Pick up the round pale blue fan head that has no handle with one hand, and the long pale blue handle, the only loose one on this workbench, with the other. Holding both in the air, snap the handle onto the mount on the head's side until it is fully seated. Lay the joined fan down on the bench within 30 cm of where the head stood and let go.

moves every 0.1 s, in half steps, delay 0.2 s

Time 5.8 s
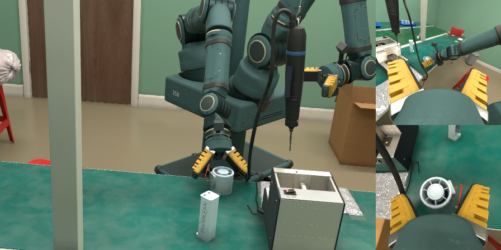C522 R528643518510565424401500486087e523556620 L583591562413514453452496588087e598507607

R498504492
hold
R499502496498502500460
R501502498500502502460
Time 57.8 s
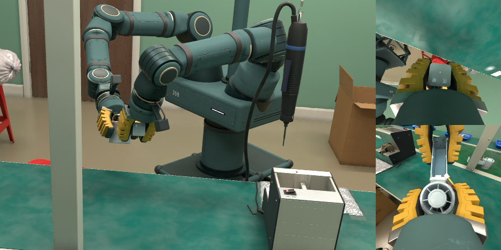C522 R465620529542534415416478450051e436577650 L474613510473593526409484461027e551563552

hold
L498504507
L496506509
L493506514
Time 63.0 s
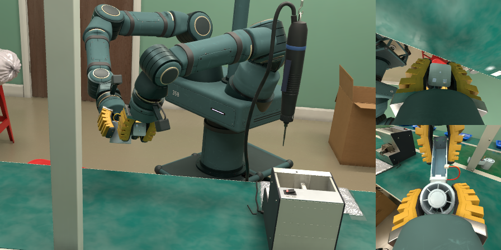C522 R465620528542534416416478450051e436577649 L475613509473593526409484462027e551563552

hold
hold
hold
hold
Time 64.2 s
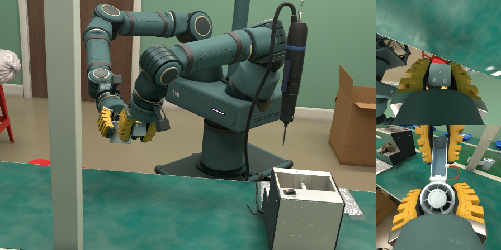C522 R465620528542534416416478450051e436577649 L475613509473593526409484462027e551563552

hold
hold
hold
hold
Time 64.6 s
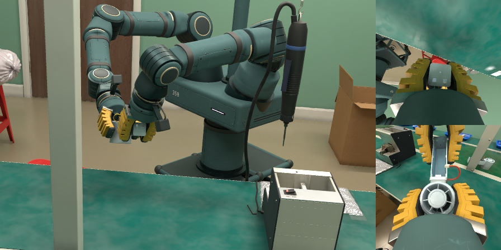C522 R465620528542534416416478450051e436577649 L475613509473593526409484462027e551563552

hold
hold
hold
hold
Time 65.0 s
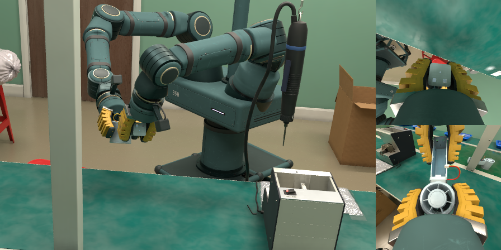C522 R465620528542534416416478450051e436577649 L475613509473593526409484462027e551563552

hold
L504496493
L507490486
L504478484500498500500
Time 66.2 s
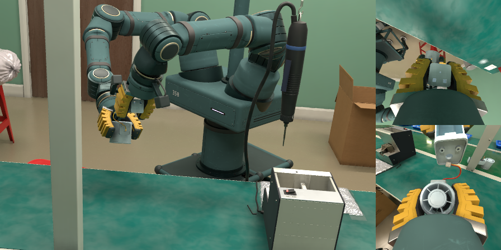C522 R465620528542534416416478450051e436577649 L473599510469591527411483458027e550558554

L500528490
L500526490
L500522492
L500522492
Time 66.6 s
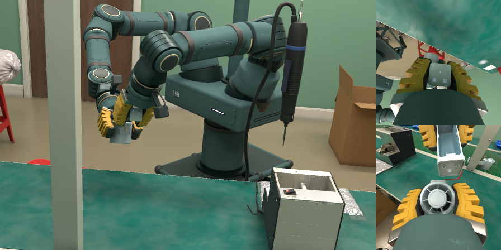C522 R465620528542534416416478450051e436577649 L472604510467590529412482456027e551560553

L500522490
L500522490
L500524490
L502526489
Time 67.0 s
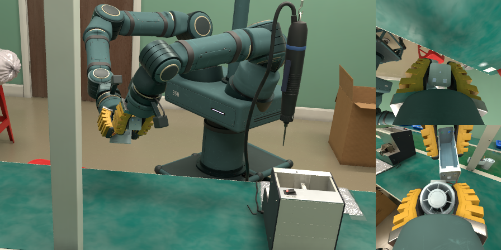C522 R465620528542534416416478450051e436577649 L472609508467590529412482456027e549563552

L501524487
L502520489
L502512491498500499500
L506496492498502499500
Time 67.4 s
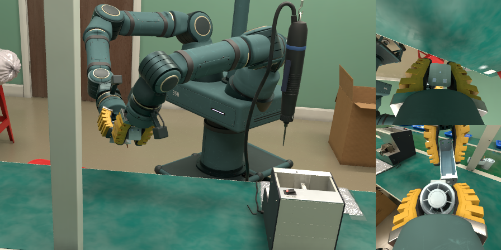C522 R465620528542534416416478450051e436577649 L472614506467590529412482456027e548567552

L509482496498502499500
L514480505498502499500
L517484510
L519494512
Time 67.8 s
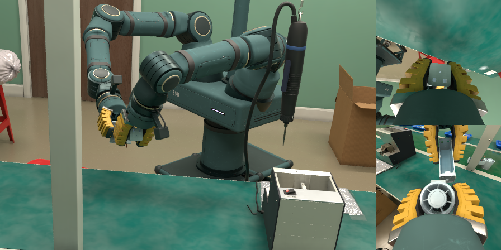C522 R465620528542534416416478450051e436577649 L473613505468591528412482457027e547567552

L518502508
L511506503
hold
hold
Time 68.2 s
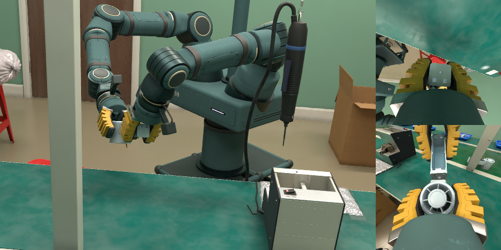C522 R465620528542534416416478450051e436577649 L477612507468591527411482458027e553564552

hold
hold
hold
L499498504495500497500
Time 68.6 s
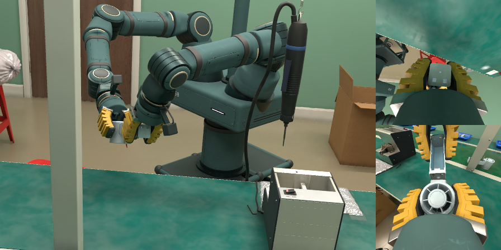C522 R465620528542534416416478450051e436577649 L477612507468591528411482458027e554564552

L496496509491498496500
L495494512489498497500
L497496511491498496500
L496498509495498497500
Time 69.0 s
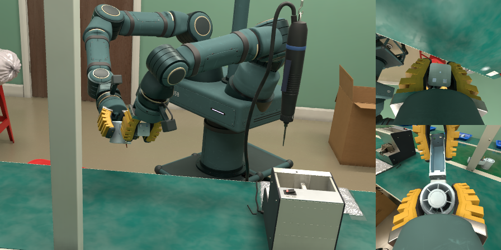C522 R465620528542534416416478450051e436577649 L477612508470592524411482458027e555562552

L496502509
L497502505
L496502501
L496504499
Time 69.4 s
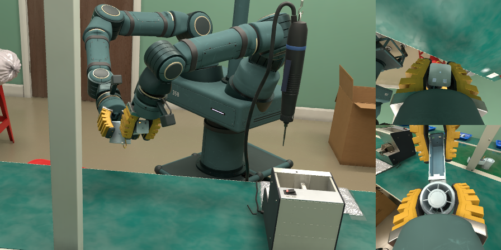C522 R465620528542534416416478450051e436577649 L476612510471594520411482457027e556559553

L496504499
L496504499
L496504499500502500500
L496506499502504500500
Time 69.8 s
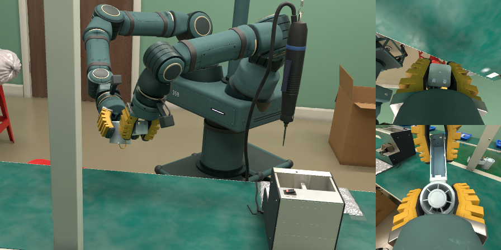C522 R465620528542534416416478450051e436577649 L475612510471593521411482458027e555559553

L494508499504504499500
L494506501504504499500
L495504503504504499500
hold
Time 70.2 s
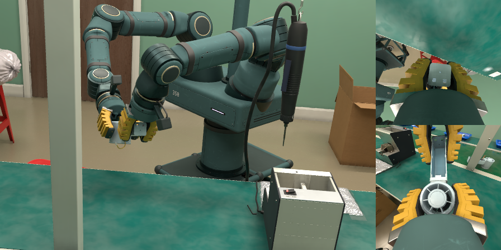C522 R465620528542534416416479450051e436577649 L475613509472593524410483460027e553561552

L498502507
hold
hold
hold
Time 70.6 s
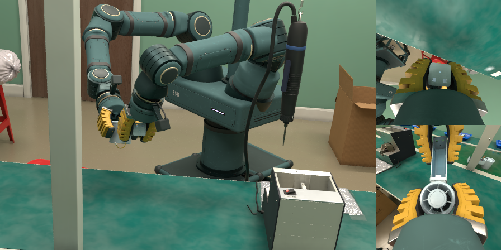C522 R465620529542534416416478450051e436577650 L475613510473593525409484461027e552562552

hold
L496504507
L494506510
L493508512
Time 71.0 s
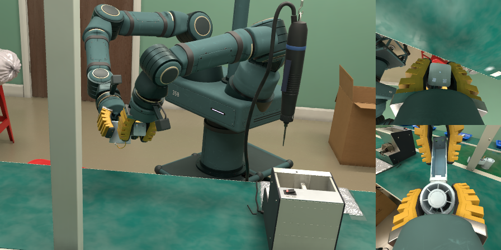C522 R465620529542534416416478450051e436577650 L475613510472593525409484461027e552562552

L492508516
L490508517
L490508519
hold
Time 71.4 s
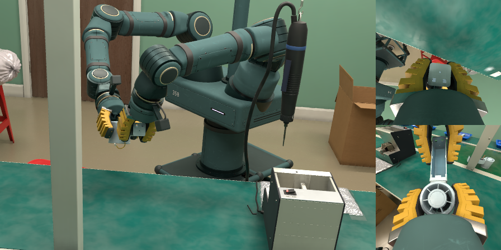C522 R465621529542534416416478450051e436577650 L474613511472593524410483460027e553562552

L491508515
hold
hold
hold
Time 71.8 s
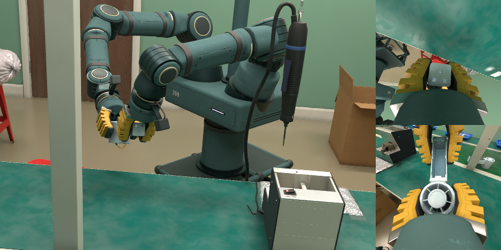C522 R464621530542534416416478450051e435578650 L474614511472593524410483460027e553562552

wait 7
L494504510
L498502507
L500502502
L501500498
L501498496
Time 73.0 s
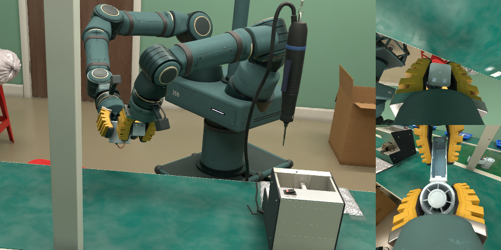C522 R465620529542534416416478450051e436577650 L474613511472593525410484460027e553562552

L501498496
L501498496
L503500495
hold
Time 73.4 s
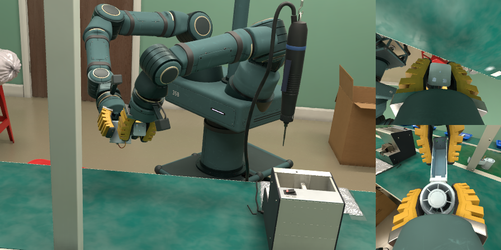C522 R465620528542534416416478450051e436577649 L475613510473593525409484461027e552562552

hold
hold
L501498498
hold
hold
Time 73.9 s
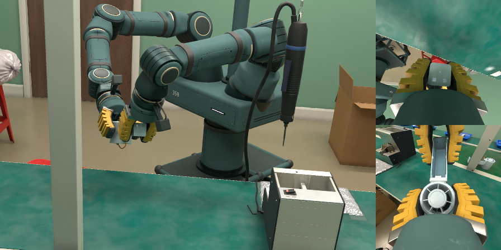C522 R466620528542534416416478450051e437577649 L475613509473593525409484461027e552562552

L500500500
hold
hold
hold
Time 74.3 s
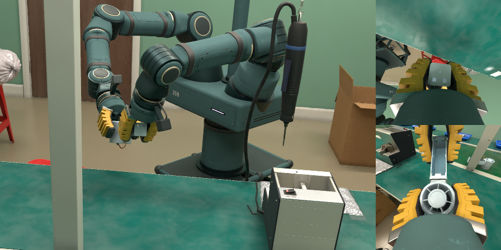C522 R465620528542534416416478450051e436577649 L475612509472593525409484461027e552562552

L501498498
L502496493
L508492490498498500500
L512490489494494499500
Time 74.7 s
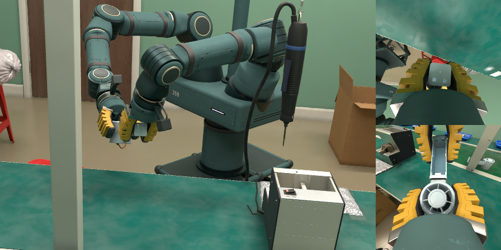C522 R465620528542534416416478450051e436577649 L475612508473593525409484461027e552562552

L514488490492492500500
L511490493494494499500
hold
L502500500500498500500
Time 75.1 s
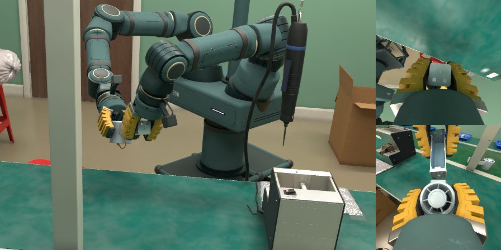C522 R465620528542534416416478450051e436577649 L477610506472594520411482458027e554560553

L500500500
hold
hold
L498502507
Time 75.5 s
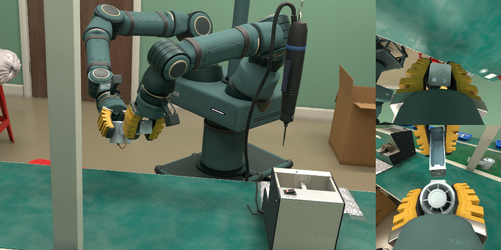C522 R465620528542534416416478450051e436577649 L478610506471594520411482457027e555559553

L493506514498500500500
L492506516
L491506515
L493506512
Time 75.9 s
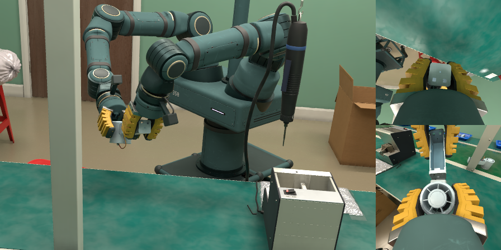C522 R465620528542534416416478450051e436577649 L477611508471594519411482457027e555559553

L494504510
L497502503
hold
L498504499
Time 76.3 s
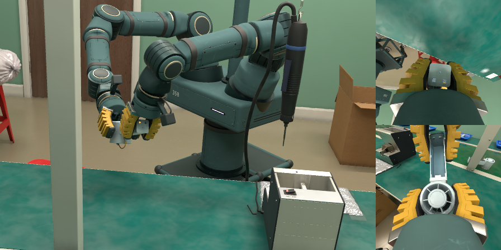C522 R465620528542534416416478450051e436577649 L476612510471594519412481457027e556558553

L496504499
L496504499500502500500
L496504499502502500500
L496506499504502499500
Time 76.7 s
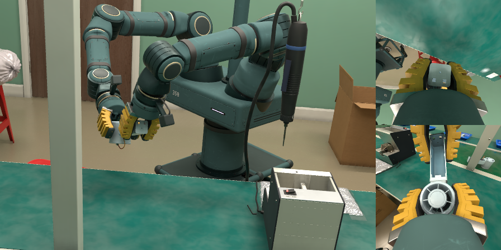C522 R465620528542534416416478450051e436577649 L475612510471594519411481458027e555559553

L494506499504504499500
L494506499504504499500
L496504501502504500500
L497504505
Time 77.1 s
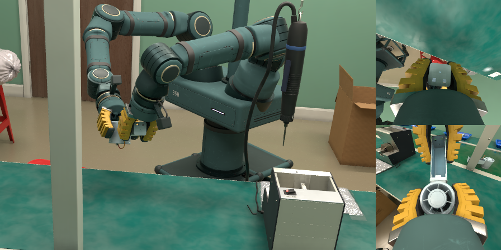C522 R465620528541534415416478450051e436577649 L474613509472593523410483460027e553561552

L498502507
hold
hold
hold
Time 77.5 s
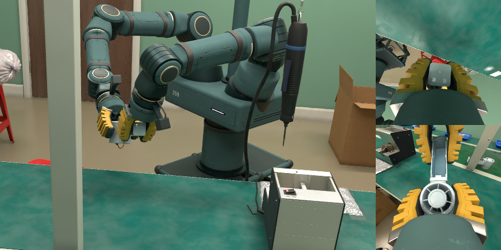C522 R465620529542534416416478450051e436577650 L474613510472593524410483461027e552562552

L498504507
L494506510
L493506514
L491508515
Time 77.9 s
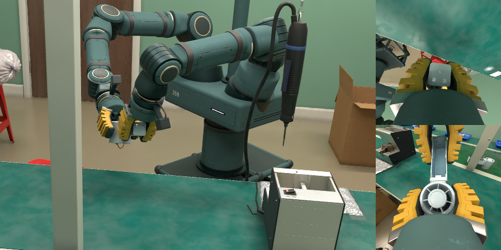C522 R465620529542534416416478450051e436577650 L474613510472593524410483461027e552561552

L492508516
L490508517
L491508515
hold
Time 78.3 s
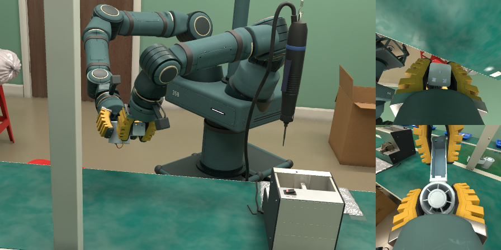C522 R465621529542534416416478450051e436577650 L474613511472593523410483460027e553561552

hold
hold
hold
hold
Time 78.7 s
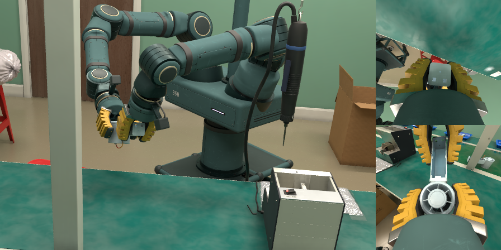C522 R464621529542534416416478450051e436578650 L474613511472593523410483460027e553561552

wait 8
L494504510
L498502507
L500500502
L501498498
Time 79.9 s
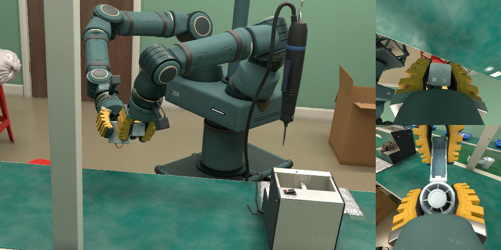C522 R464621529542534416416478450051e436577650 L474613511472593523410483460027e553561552

L501498496
L501498496
L503498495
hold
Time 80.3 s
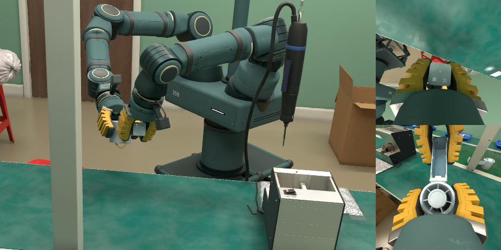C522 R465620529542534416416478450051e436577649 L474613510472593524409483461027e552561552

hold
L501498498
hold
hold
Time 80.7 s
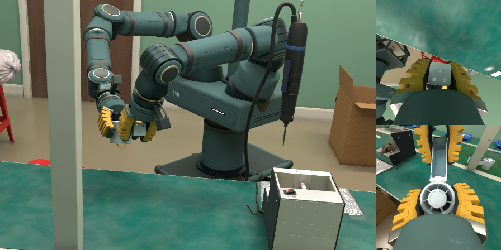C522 R466620528542534416416478450051e437577649 L475613509473593524409483461027e552562552

hold
hold
L501498498
L503496495
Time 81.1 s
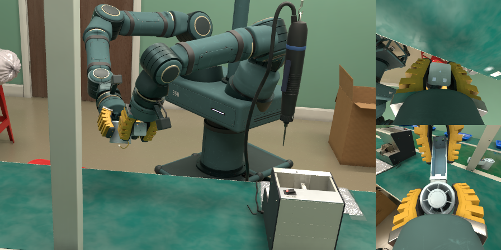C522 R465620528542534416416478450051e436577649 L475612509472593524409483461027e552562552

L508492490498496500500
L511490487494494499500
L514488488492494500500
L513490493494494501500
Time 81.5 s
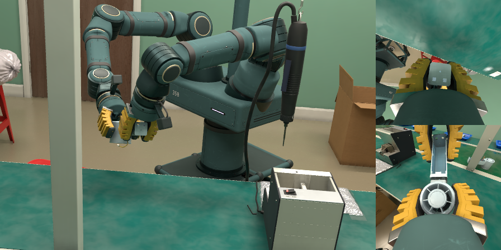C522 R465620528542534416416478450051e436577649 L476612508472593523410483460027e553561552

L507494496496496501500
hold
hold
hold
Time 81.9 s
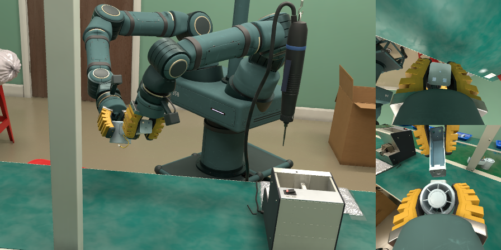C522 R465620528542534416416478450051e436577649 L478610506471594518412481457027e556558553

hold
hold
hold
hold
